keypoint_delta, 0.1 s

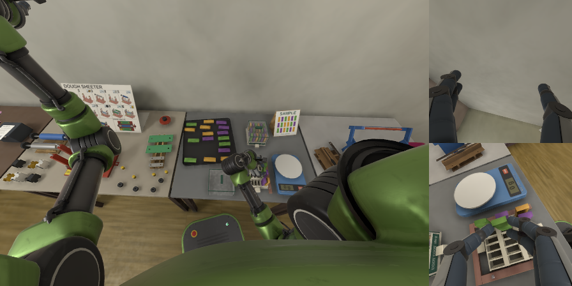R 244 689 287, 67 74 -10, -26 11 -96, 21, tips 0 -20 146, 12 20 147, -12 17 146. L -499 54 508, -39 -28 88, -22 95 21, 126, tips 0 75 145, 12 -74 147, -12 -74 147. Base. Head -14 57. Camera 781, 0 84 54, 100 0 0

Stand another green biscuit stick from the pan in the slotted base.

R500506496496502491504500520t500503499i500494498m500500500 L500500500 B500500500 E501500
